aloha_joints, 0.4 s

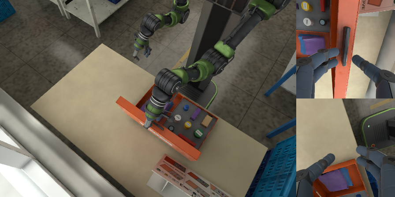R joints -1 -12 135 -10 -84 -166, 418 -234 986, 0 0 -100, -97 26 0, 40, tips 0 -29 146, 12 28 147, -12 28 147. L joints -12 47 75 -8 -81 -170, 759 99 1134, 4 0 -100, 100 1 4, 25, tips 0 21 145, 12 -21 146, -12 -21 146. Torso joints 690. Base. Camera 1031 268 1964, -37 -27 -89, -61 80 1
[-0.203, 0.821, 1.317, -0.146, -1.413, -2.963, 0.20, 0.000, 0.021, 0.145, 0.012, -0.021, 0.146, -0.012, -0.021, 0.146, -0.016, -0.209, 2.353, -0.176, -1.467, -2.905, 0.32, 0.000, -0.029, 0.146, 0.012, 0.028, 0.147, -0.012, 0.028, 0.147, 0.690, 0.000, 0.000, 0.000]

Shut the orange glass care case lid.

[-0.204, 0.797, 1.322, -0.147, -1.395, -2.960, 0.13, 0.000, 0.019, 0.146, 0.012, -0.018, 0.147, -0.012, -0.018, 0.147, -0.016, -0.209, 2.352, -0.176, -1.466, -2.905, 0.32, 0.000, -0.030, 0.146, 0.012, 0.028, 0.147, -0.012, 0.028, 0.147, 0.690, 0.000, 0.000, 0.000]
